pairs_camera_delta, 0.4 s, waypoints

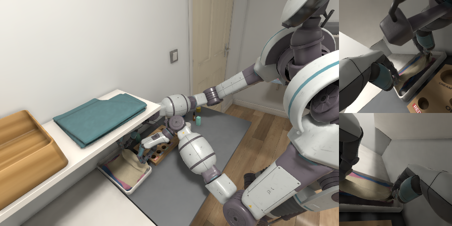R -262 192 927, -31 89 34, -82 -7 -57, 0, tips 21 55 151, 29 67 153, 6 67 153. L -129 240 834, -30 89 34, 82 5 57, 0, tips 21 -54 150, 30 -67 153, 5 -68 153. Base. Camera 755, -9 -82 -57

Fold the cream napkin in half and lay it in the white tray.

R: position x=-1 y=+0 z=-2 rotation rx=-0.2 ry=-0.4 rz=+0.6 thumb thumb_x=+2 thumb_y=+8 thumb_z=-3 index index_x=+0 index_y=-7 index_z=-3 middle middle_x=+0 middle_y=-2 middle_z=-1 | L: position x=-1 y=-1 z=-2 grip=+1 thumb thumb_x=+2 thumb_y=-8 thumb_z=-3 index index_x=+0 index_y=+6 index_z=-2 middle middle_x=+0 middle_y=+1 middle_z=-1 | base forward=+0 left=+0 turn_left=+0.0
